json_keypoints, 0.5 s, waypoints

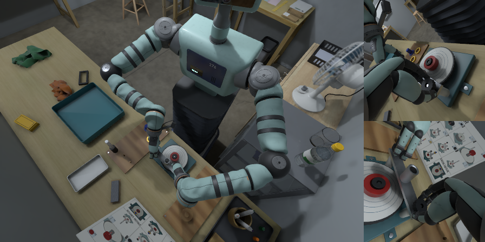R 461 2 92, -1 0 -100, 91 41 0, 22, tips 12 22 104, 19 57 106, 3 55 105. L 480 145 92, 0 -1 -100, 47 88 0, 22, tips 13 -21 104, 18 -57 105, 3 -55 106. Base. Camera 609 209 850, -41 -24 -88, -58 81 5
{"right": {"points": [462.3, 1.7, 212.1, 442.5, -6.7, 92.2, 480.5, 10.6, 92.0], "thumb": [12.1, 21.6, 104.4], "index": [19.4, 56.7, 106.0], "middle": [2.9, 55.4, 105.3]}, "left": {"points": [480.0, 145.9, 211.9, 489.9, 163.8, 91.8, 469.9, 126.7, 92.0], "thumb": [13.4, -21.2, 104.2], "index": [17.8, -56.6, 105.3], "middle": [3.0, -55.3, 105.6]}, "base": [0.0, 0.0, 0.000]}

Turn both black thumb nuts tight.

{"right": {"points": [461.0, 1.2, 212.1, 448.6, 6.3, 92.1, 473.1, -4.5, 92.1], "thumb": [14.6, 39.2, 99.3], "index": [17.6, 42.1, 101.5], "middle": [3.4, 48.8, 103.1]}, "left": {"points": [480.3, 145.8, 212.1, 493.3, 148.8, 92.0, 466.7, 142.5, 92.1], "thumb": [13.3, -38.2, 99.2], "index": [17.1, -43.9, 101.5], "middle": [3.6, -48.6, 103.4]}}
